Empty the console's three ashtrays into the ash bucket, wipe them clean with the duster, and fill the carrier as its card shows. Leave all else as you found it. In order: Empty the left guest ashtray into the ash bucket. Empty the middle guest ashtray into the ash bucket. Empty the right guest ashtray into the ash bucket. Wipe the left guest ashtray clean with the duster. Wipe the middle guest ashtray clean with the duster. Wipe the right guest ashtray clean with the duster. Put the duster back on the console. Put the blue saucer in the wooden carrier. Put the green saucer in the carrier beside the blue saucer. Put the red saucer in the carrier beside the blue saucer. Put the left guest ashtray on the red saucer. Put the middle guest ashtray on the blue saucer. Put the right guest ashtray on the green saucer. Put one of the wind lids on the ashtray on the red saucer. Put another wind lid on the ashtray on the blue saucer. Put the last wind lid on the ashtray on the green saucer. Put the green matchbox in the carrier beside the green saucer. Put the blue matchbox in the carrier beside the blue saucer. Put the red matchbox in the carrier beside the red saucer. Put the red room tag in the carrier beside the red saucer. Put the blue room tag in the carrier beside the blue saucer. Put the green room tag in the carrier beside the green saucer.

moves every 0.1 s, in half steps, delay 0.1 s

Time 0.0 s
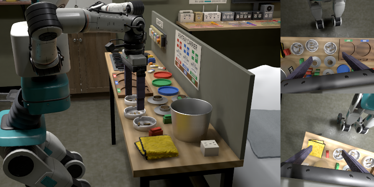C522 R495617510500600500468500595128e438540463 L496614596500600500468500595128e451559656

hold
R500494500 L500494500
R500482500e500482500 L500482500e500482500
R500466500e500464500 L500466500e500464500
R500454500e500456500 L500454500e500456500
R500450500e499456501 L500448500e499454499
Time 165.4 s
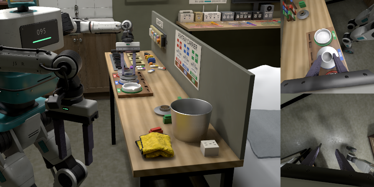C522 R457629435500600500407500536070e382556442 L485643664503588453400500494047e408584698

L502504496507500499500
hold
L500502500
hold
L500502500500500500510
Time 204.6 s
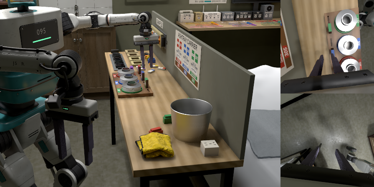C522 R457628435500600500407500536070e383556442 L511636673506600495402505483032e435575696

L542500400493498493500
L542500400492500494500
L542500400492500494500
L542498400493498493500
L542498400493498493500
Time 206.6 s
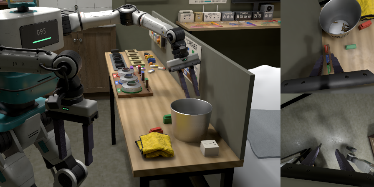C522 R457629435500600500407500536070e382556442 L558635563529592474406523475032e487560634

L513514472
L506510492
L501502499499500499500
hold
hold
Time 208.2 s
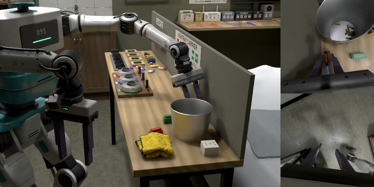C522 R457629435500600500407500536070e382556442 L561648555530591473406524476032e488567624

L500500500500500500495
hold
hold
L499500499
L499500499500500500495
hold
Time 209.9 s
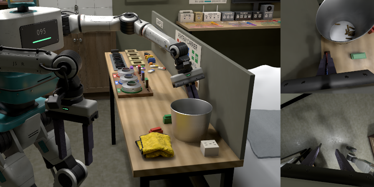C522 R457629435500600500407500536070e382556442 L561648555530591473406524476005e488567624

hold
hold
L497490500500500500505
L494476500
L496458498
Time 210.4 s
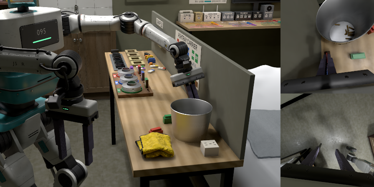C522 R457629435500600500407500536070e382556442 L561647555530591473406524476005e488567624

L497444500
L494426511
L487418528
L474442558500502503500
L463474585500502506500
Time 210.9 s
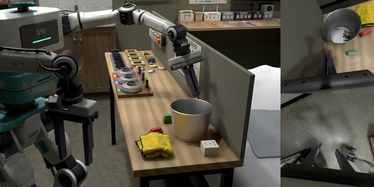C522 R457629435500600500407500536070e382556442 L558629559531591472406524476005e487558630

L458494600498502507500
L457500601498502507500e467494597
L455502600498502507500
L455502600501504507500
L455502600501504507500
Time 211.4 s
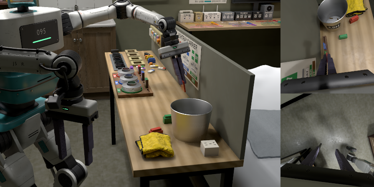C522 R457629435500600500407500536070e382556442 L546627586526592471405519477005e479555657

L457500598498502507500
L458500600498502507500
L457500601501502507500
L455500600501502507500
L457500598500502506500
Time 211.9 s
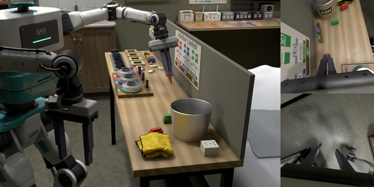C522 R457629435500600500407500536070e382556442 L534627614520593469403514479005e463561679

L457502598500502506500
L457502598500502506500
L457500598500502506500
L458498600500502506500
L458500600501502507500e447528521
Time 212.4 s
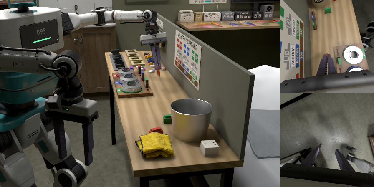C522 R457629435500600500407500536070e382556442 L522627641515593468402509481005e445570692

L457500598500502508500e452530516
L457500598
L457502598500502506500
L457500598501502507500
L458504597501502507500e474514504
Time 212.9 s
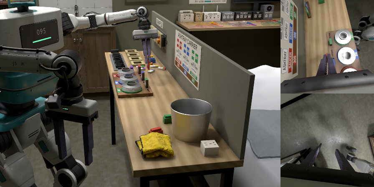C522 R457628435500600500407500536070e382556442 L510627669509594466402504483005e431577697

L461522591e476518503
L468542578501500504500
L479556551
L490560525
L497546508
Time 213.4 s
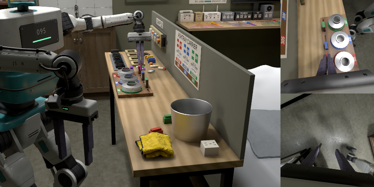C522 R457628435500600500407500536070e382556442 L501636688506594466401500483005e424580698

L498528504500500500500
L501516501
L500512500
L500506500
hold
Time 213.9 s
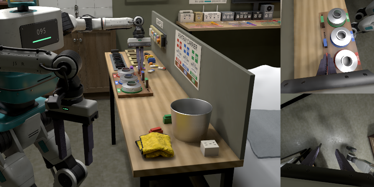C522 R457629435500600500407500536070e382556442 L501643689505594466401500484005e424581698

L501500499
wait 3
L500502500
L500504500
L500506500
L500508500
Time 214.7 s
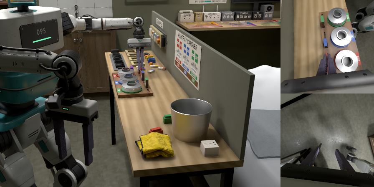C522 R457629435500600500407500536070e382556442 L501644689505594466401500484005e424581698

L500512500
L500514500
L500510500
hold
hold
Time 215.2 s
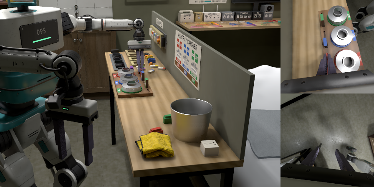C522 R457629435500600500407500536070e382556442 L501646689506594466401500484005e424581698

L499502501500500500510
Le499510499
hold
hold
hold
hold
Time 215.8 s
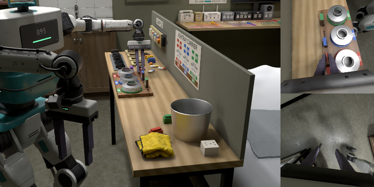C522 R457629435500600500407500536070e382556442 L501647689505594466401500484015e423582698

L501492499
L501480499
L505464493500500500516
L509448481501500499500
L521452454503500497500
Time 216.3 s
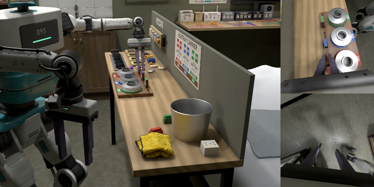C522 R457628435500600500407500536070e382556442 L502642688506594466401500483015e424581698

L533476427503498497500
L543496407504498496500e533492495
L545502403504498496500e534490493
L546500405503496494500e539482492
L544500406503496494500e550480487
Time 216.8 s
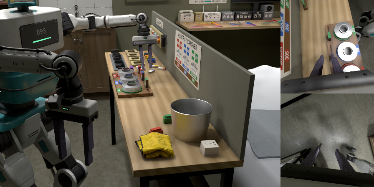C522 R457629435500600500407500536070e382556442 L511636668509595470402504482031e430578697

L543500404506498495500
L545500403506498495500
L546500405503498494500
L544500406503498494500
L544500406503498494500
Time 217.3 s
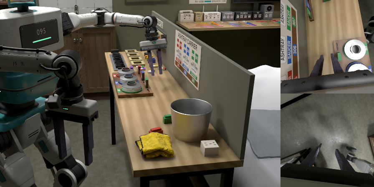C522 R457629435500600500407500536070e383556442 L523636642514596476402509480031e446570691

L545500403503496494500
L546498405503496494500
L546498405505498493500
L546500405505498493500e566470427
L544500406503498494500e562470420
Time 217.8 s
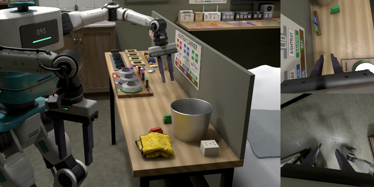C522 R457629435500600500407500536070e383556442 L536636615519596480404515478031e466561677

L544498406503498494500
L544498406506498495500
L545498403506498495500
L545500403505498493500
L543500410503496494500
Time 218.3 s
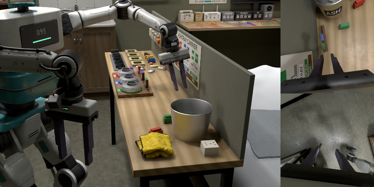C522 R457628435500600500407500536070e382556442 L548636589523596486405520477031e482555651

L540498418503498494500
L530502435503498494500
L519508458
L509508481
L503506494
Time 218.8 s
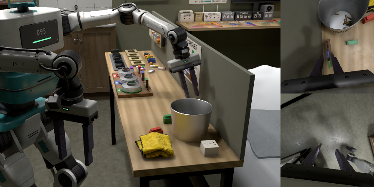C522 R457629435500600500407500536070e382556442 L557637569527596489406524475031e487557629

hold
hold
hold
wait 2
L500510500
L497522500
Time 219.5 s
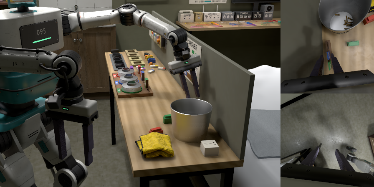C522 R457629435500600500407500536070e382556442 L558638568527596489406524475031e487558628

L497536500
L497544500
L499538499
L500528500
L500514500
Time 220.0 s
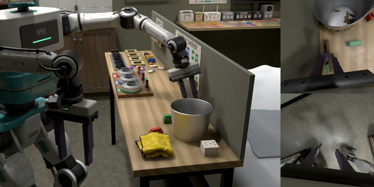C522 R457629435500600500407500536070e382556442 L557647568527596489406524475031e488562627

L500504500500502500500
hold
L500500500500500500495
hold
hold
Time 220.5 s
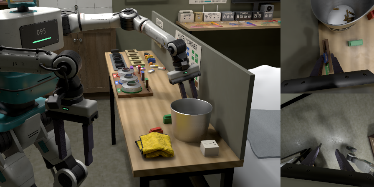C522 R457629435500600500407500536070e382556442 L557648568527596489406524476031e488563627

hold
L500500500500500500495
hold
L500500500500500500495
hold
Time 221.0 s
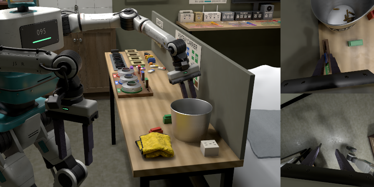C522 R457629435500600500407500536070e382556442 L557648568527596489406524476016e488563627

L500500500500500500495
hold
L500500500500500500497
hold
L500502500500500500497
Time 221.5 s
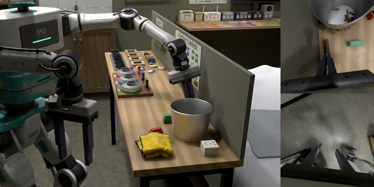C522 R457629435500600500407500536070e382556442 L557648568528595489406524476006e488563627

hold
hold
hold
L496490498
L493478498500500500505
L496462498
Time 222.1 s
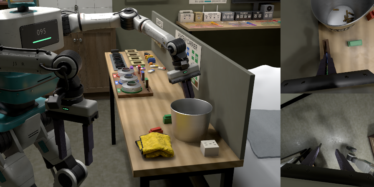C522 R457629435500600500407500536070e382556442 L557647568528596489406524476005e488563627

L499446501
L494428508e495458512
L489418521500500503500
L473438548500502506500
L459470577498502507500
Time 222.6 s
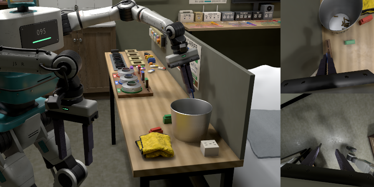C522 R457629435500600500407500536070e382556442 L554629571527596489406524476005e486554632

L453490591498502507500
L449498592500502508500
L449500592500504508500
L450500594500504508500
L450500594500502508500
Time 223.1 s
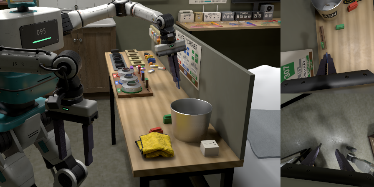C522 R457629435500600500407500536070e382556442 L541627596521597486404518478005e478552658

L450502594500502508500e449516575
L450502594500502508500
L449500592500502508500
L451500592500502508500
L451500592500502508500
